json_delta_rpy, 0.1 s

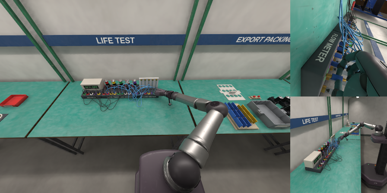R 745 18 72, 91 19 -37, -19 98 5, 1, tips 17 35 105, 22 57 107, 7 45 62, -10 43 55, -22 42 50. Base. Camera 21 150 782, 67 -2 -74, -3 -100 0

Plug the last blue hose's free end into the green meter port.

{"arm": {"grip": 0.00, "thumb": {"thumb_x": 0.4, "thumb_y": 2.2, "thumb_z": -1.6}, "index": {"index_x": 0.4, "index_y": -2.1, "index_z": -1.5}}}
